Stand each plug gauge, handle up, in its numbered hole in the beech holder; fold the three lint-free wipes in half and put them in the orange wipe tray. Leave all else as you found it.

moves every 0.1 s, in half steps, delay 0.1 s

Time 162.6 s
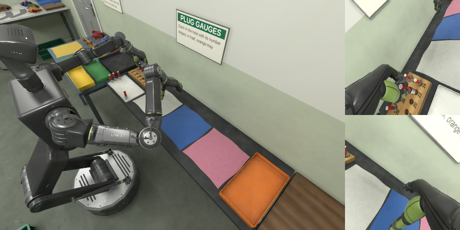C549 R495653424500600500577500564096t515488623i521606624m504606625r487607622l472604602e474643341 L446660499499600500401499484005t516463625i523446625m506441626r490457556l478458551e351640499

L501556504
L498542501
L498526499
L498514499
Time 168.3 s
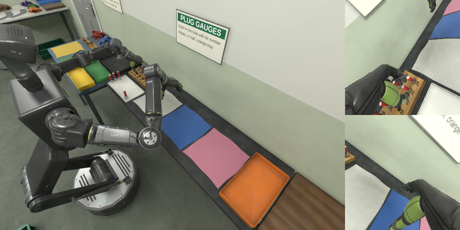C549 R495653424500600500577500564096t515488623i521606624m504606625r487607622l472604602e474643341 L439664490502600502402502481027t515474624i524433625m506432626r490460566l478461560e345644500

L454500438
L454500438497498503500
L454500440
L454500440
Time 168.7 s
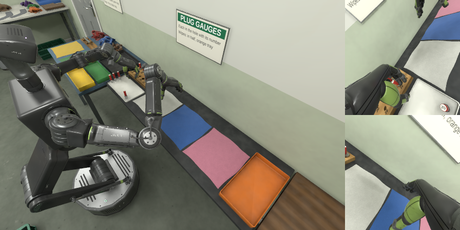C549 R495653424500600500577500564096t515488623i521606624m504606625r487607622l472604602e474643341 L429664477501600502402501480027t515474624i524433625m506432626r490460566l478461560e340645500

L455502441499500502500
L457506443
L465516454499500502500
L475530471
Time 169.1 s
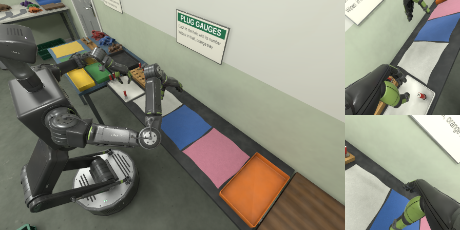C549 R495653424500600500577500564096t515488623i521606624m504606625r487607622l472604602e474643341 L420665464500600502402500479027t515474624i524433625m506432626r490460566l478461560e338647500

L486532484
L495524495
L498514499
hold
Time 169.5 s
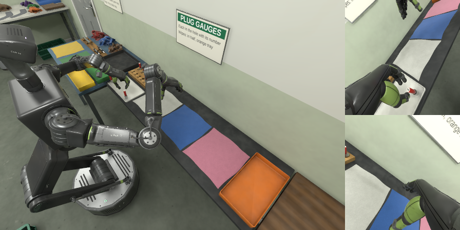C549 R495653424500600500577500564096t515488623i521606624m504606625r487607622l472604602e474643341 L416671460499600501402500479027t515474624i524433625m506432626r490460566l478461560e336650499

hold
L499498498
hold
L498500499
L500502500
L500508500
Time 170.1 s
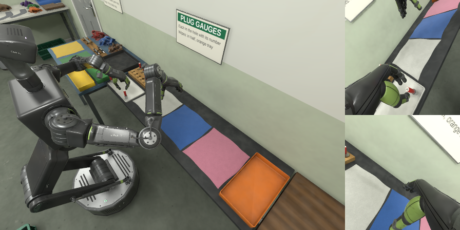C549 R495653424500600500577500564096t515488623i521606624m504606625r487607622l472604602e474643341 L416672460499600501402500479027t515474624i524433625m506432626r490460566l478461560e336651499

L498512499e494500500
L498514499498500499500
L498516499
L498518499
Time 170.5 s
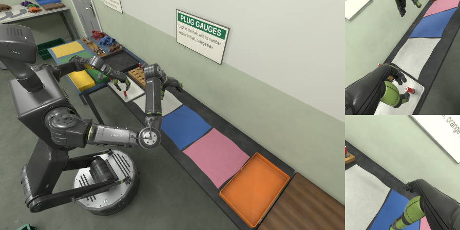C549 R495653424500600500577500564096t515488623i521606624m504606625r487607622l472604602e474643341 L416675460499600501402500479027t515474624i524433625m506432626r490460566l478461560e335651499

L498516499
L498516499
L498516499
L498514499
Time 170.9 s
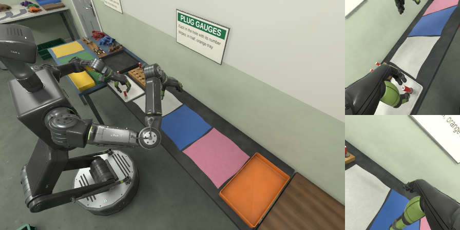C549 R495653424500600500577500564096t515488623i521606624m504606625r487607622l472604602e474643341 L416679460500600500402500479027t515474624i524433625m506432626r490460566l478461560e333653498

L498510499
L498504499
hold
hold
